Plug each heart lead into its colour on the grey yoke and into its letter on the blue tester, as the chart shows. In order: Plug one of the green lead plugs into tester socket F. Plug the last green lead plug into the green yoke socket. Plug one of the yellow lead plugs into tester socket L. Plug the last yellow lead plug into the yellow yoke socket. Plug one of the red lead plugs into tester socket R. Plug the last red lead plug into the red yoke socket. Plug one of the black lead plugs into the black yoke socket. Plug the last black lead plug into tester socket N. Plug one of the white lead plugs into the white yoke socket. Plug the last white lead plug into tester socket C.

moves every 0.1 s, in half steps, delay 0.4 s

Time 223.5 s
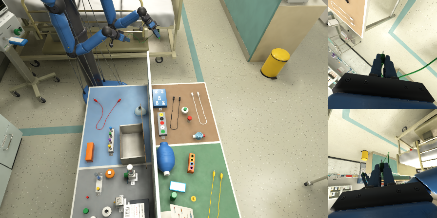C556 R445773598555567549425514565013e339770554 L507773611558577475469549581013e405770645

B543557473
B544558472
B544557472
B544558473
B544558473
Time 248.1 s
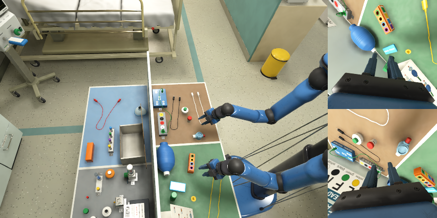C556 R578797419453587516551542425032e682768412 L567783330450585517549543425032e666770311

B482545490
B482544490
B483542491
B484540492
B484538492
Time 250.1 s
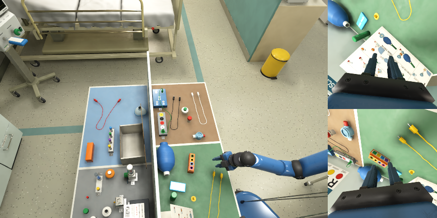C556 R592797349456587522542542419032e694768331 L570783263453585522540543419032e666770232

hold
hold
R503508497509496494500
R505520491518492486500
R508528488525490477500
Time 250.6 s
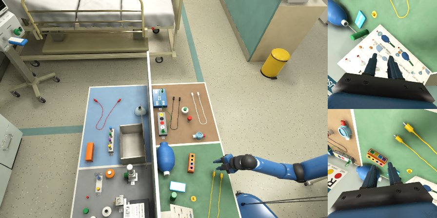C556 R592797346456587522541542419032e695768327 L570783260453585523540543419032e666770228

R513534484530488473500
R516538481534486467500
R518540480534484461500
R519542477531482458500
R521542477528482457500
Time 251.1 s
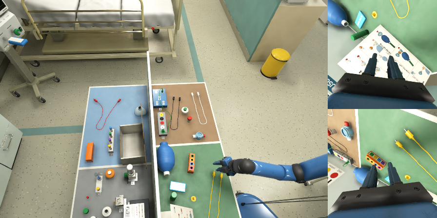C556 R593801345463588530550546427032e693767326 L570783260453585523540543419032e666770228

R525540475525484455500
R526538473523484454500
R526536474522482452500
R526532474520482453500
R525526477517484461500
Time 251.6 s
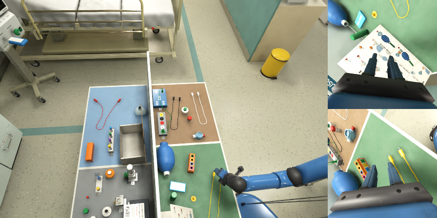C556 R598812339489584553577541451032e684764320 L570783260453585523540543419032e666770228

R523520482513488469500
R519514488508492477500
R512508493505494485500
R507504497503496490500
hold
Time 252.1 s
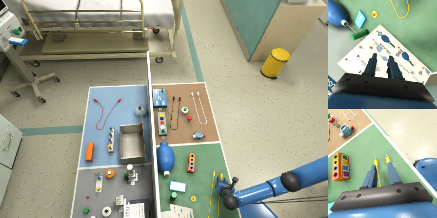C556 R605821332512570570595512471032e672758312 L570783260453585523540543419032e666770228

R502502499
R502502499500500500500
hold
hold
hold
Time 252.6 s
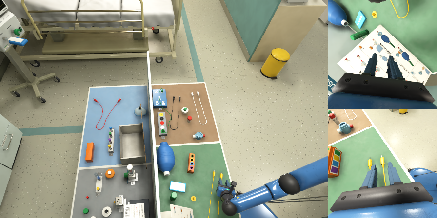C556 R608824330518564574597500477032e668755309 L570783260453585523540543419032e666770228

R503512512
R505524524
R507532534500502500500
R506532536
R506526530
R505520524
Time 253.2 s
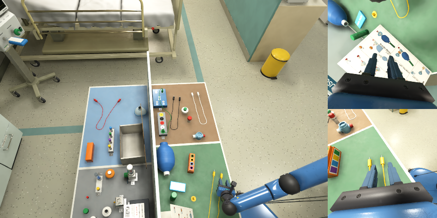C556 R608825331518564574597500477032e668755309 L570783260453585523540543419032e666770228

R504514516
R504512509
R501506504
hold
hold
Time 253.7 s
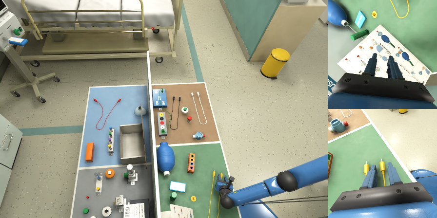C556 R610833339519564574597500476032e666754312 L570783260453585523540543419032e666770228

R501502502500500500468
hold
hold
hold
hold
hold
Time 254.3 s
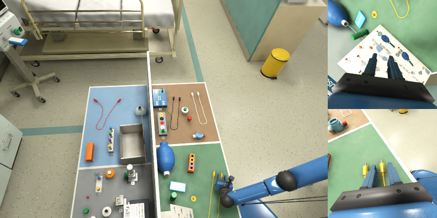C556 R610834340518564574597500476032e665754313 L570783260453585523540543419032e666770228

hold
hold
R498482501
R499462498498498501500 L501500502
R502454488494494507500 L503504514505498496500
R502450478492488512500 L509510527512496491500
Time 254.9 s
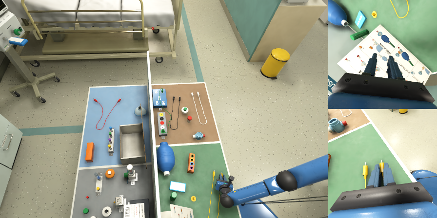C556 R611834340518564575597500476013e665754313 L570783260453585523540543419032e666770228

R503448471490486513500 L511514534515496490500
R505446464485480517500 L513518544518496486500
R509442458480476521500 L513522553521494483500
R514438454477472524500 L517528564523492478500
R518432448474468527500 L522532577528490472500
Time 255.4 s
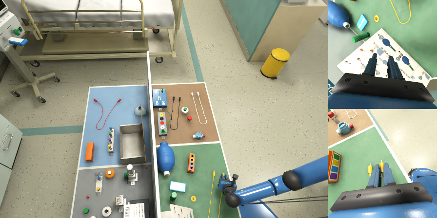C556 R610823337510569572598505482013e677761315 L571785264456586527543546422032e666770228

R523432445471464529500 L524534587531488468500
R528438446466462529500 L527534590529488465500
R528452446464462527500 L530536591528488461500
R529476450462460524500 L530538591525488460500
R529500454459460521500 L530540587523488461500
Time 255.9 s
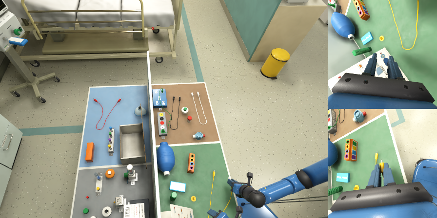C556 R614806324476581553597526504013e700769319 L576792282472586544559551438032e663770230

R530518456460464518500 L531544584519488460500
R529526460463470515500 L531550582517486461500
R527524466470476512500 L530554576515486462500
R520518475480482508500 L530556570514488464500
R510510487489492504500 L530554564513488467500
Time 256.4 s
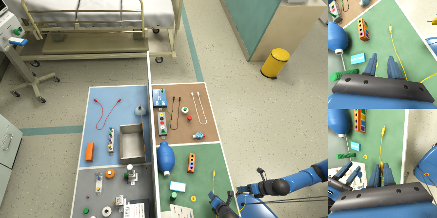C556 R622799311445583508582552523013e726770328 L584804307497579561583537457032e657768234

L527548552510488470500
L520536539507490480500
L513526527504494488500
L509514516503496490500
L506508510
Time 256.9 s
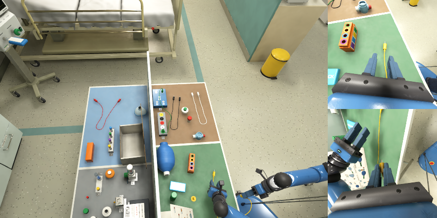C556 R627804304439578482574563524013e740767330 L593818327515569571595510471032e651766241

L502504506501498497500
hold
L500500500
hold
hold
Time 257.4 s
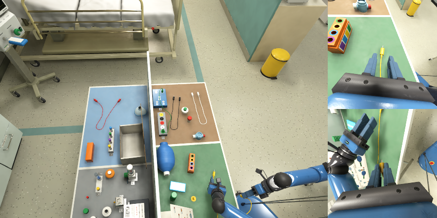C556 R627804304439578482574563524013e741767330 L596824333518565574597500476032e648764245

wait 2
L504510511500502500500
L508524525
L507532534
L508532536
L508526531
L507520523
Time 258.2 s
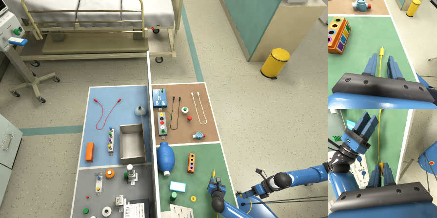C556 R627804304439578483574563524013e741767330 L596826335519564574597500476032e647764246

L504516516
L503512507
L501506504
hold
L501504502500502500500
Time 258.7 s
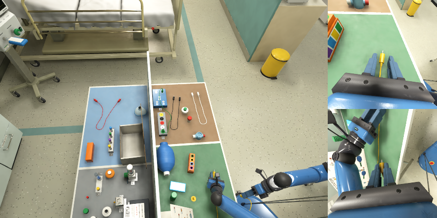C556 R627804304440578482574563524013e740767330 L598833343519564574597500475032e642760253

hold
hold
L503504501498500501468
hold
L503502501500500500500
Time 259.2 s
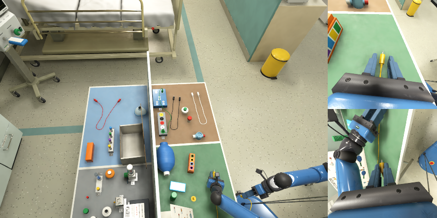C556 R627804304439578483574563524013e740767330 L598834344519564574597500475032e641759255

hold
hold
hold
L500502500
hold
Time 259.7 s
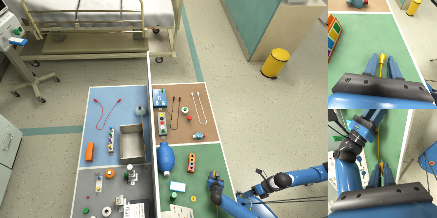C556 R627804304440578483574563524013e741767330 L598834344519564574597500475024e641759255

hold
R495492515497506499500 L500484500
R493486531495514498500 L498462501500502500500
R490480545493522499500 L492442497499516498500
R489476554491528499500 L487428490497532499500
R487472563489532500500 L480416488498544501500
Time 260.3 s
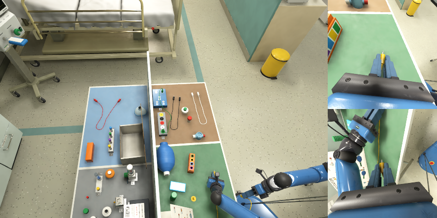C556 R627804304439578482574563524013e741767330 L598834344519564574597500475013e641759254

R483468571489534500500 L473412487498552501500
R482468574489536500500 L464412486500548504500
R485468575487536501500 L456414487503542512500
R485468575487536501500 L453416484506536519500
R487466574487536501500 L455418479506530526500
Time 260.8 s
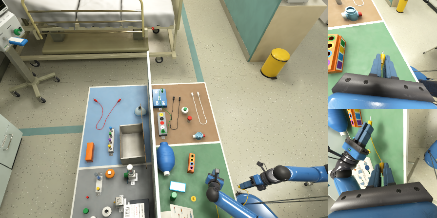C556 R624798317437577490577563502013e740768326 L596818342534565568589500455013e636756256

R488468572487534501500 L473428476505524535500
R486470568489532500500 L491436473504520543500
R485470571490532502500 L507448480503514551500
R486470572488534503500 L513460490502508553500
R487470574486534503500 L509468496501504556500
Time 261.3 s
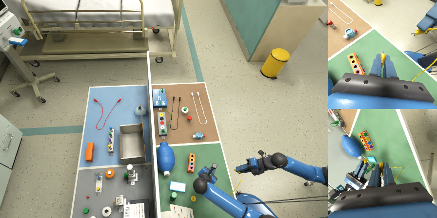C556 R620789338435576502572562468013e732769322 L584794338547570553565513425013e622745262

R485470577486532503500 L500472494499502556500
R485470575486532503500 L492474490497498557500
R484470573488532503500 L485474489497496557500
R485472566488530503500 L485476489495496553500
R489476558490526502500 L487478490496496549500
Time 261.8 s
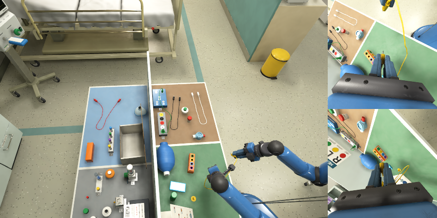C556 R616781358436576513556557440013e720770324 L584781333515585551543541419013e635755257

R493480548492522501500 L493480492497498542500
R496484538492518501500 L495484493498498533500
R498490522496510501500 L499490496498498518500
R499496507
hold
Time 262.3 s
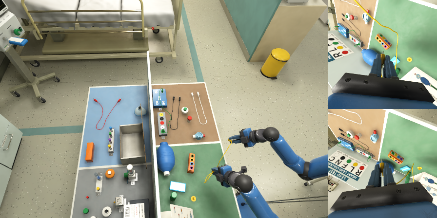C556 R612773378439577521535550420013e707770331 L581774330469582547519554418013e649763252

L500500500500500500500
hold
L500500500
hold
hold
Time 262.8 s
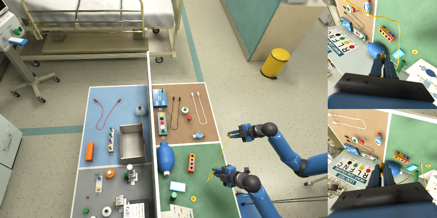C556 R611771383441577524527547416013e703769334 L580771329456577546511556418013e653764250

hold
hold
hold
hold
B501499500
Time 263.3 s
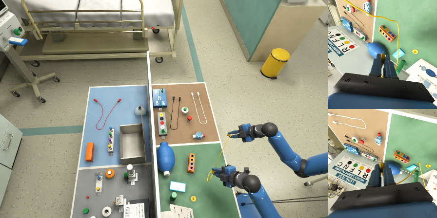C556 R611771383441577524527547416013e703769334 L580771330456577546511556418013e653764250

B504494501
B508488503
B512482505
B515476506
B519470507
B522465509
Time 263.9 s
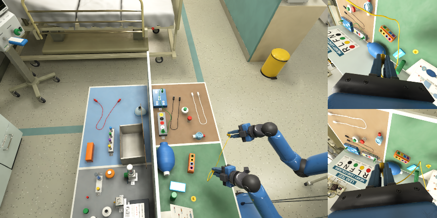C556 R610771384441577524528548416013e703769335 L580771330456577546511556418013e653764251

B525462510
B528458511
B531454512
B533450513
B535448513
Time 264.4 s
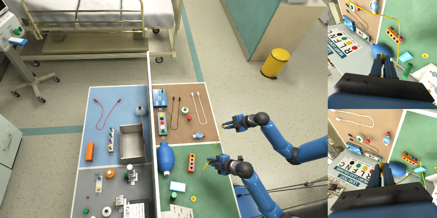C556 R604771400440577522530547417013e698769351 L575771346454577545514556418013e650764266

B536445514
B537444514
B537443515
B538443515
B538443515
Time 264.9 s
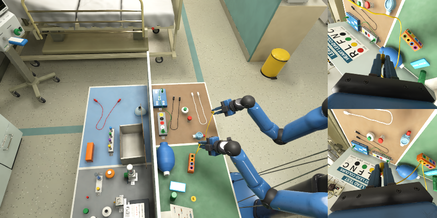C556 R591771427439577519534547419013e688769381 L564771371452577543518556419013e644764294

B537444514
B536445514
B535447513
B533450513
B530453512
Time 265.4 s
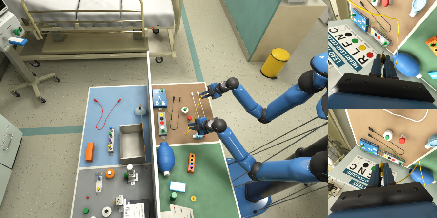C556 R574771457438577516539547421013e674769417 L551771400450577540522556420013e635764328

B528457511
B526461510
B523466509
B519471507
B515476506
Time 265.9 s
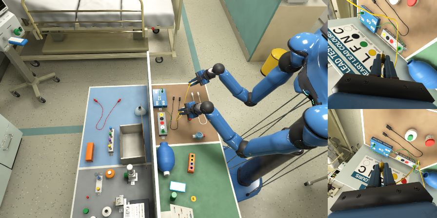C556 R558771483437577512543547423013e659769449 L538772425448577537527556421013e625764358

B512481505
B508487503
B504493502
hold
hold
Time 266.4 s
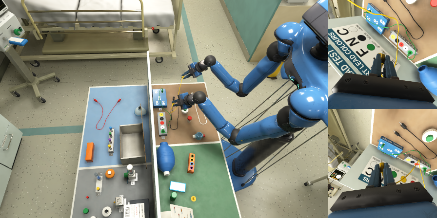C556 R548772498437577510545547424013e649769468 L529772440447577535529556422013e618764376

hold
hold
hold
hold
R480504504496504501500 L488506509493506505500
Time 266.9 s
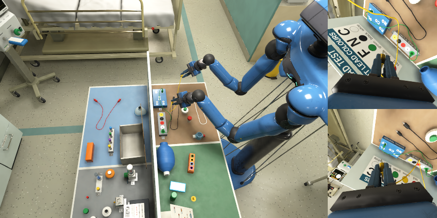C556 R547771500437577510545547424013e647769472 L528771441447577535529556422013e617764380

R457508504490510502500 L477510513486510508500
R436512506486514503500 L468516517479516513500
R419516508484516504500 L460524524475520514500
R408520513481520506500 L454530531472522517500
R405522514479522506500 L453538534469526519500
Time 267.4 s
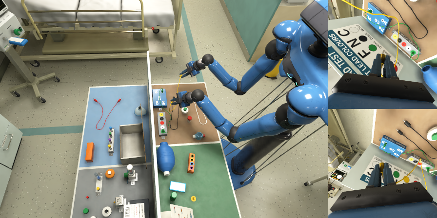C556 R543772501437577510543546422013e646769473 L527772442446577534526554420013e617764380

R404526512479522506500 L462552528468526517500
R408530511479522506500 L474566521469522514500
R422546510479522506500 L487574511474520510500
R438566507478524504500 L497578503477518507500
R461584505477524503500 L504582500479518506500
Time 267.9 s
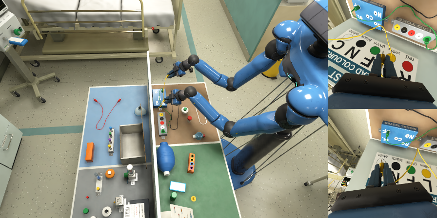C556 R519778504435576508526532409013e630764477 L515781450441576526500532405013e610760387

R484594502478522500500 L508578499479516506500
R500596500478522500500 L508568499483514505500
R508588499480520499500 L504554499488510503500
R504568499487514499500 L498540501494506500500
R497546499493508499500 L496528501
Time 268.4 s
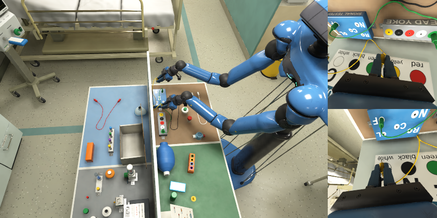C556 R502795506435575507504513401013e618758480 L512803452438576518481508402013e610759390

R496530500 L494518500498500501500
R496518500 L494510500
R497508499 L498504501
R498502501 L500502500
R500500500
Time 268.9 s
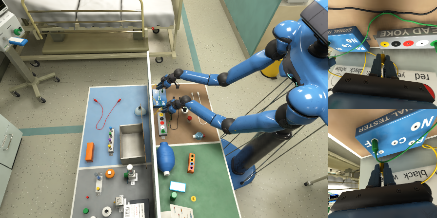C556 R502815506436577506491500400013e616757481 L512815452438577516474499403013e609758391

hold
hold
hold
hold
hold
hold
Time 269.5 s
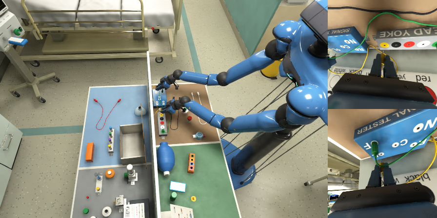C556 R501817506436577506491500400013e614755481 L512816453438577516474499403013e608757392

R502498499 L501498497
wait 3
R499510498 L501512497502500499500
R500520496 L502522495504500499500
R501520497 L501522497
R499516498 L500516500
R500516500 L500514500
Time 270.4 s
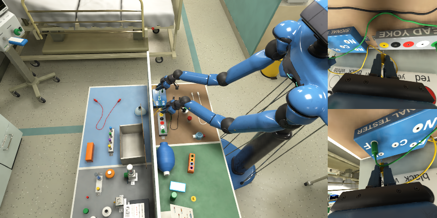C556 R501816506436577506491500400013e614756481 L512816452438577516474499403013e608758392

R500514500 L502514499
hold
hold
hold
R500510500499500498500 L502510499
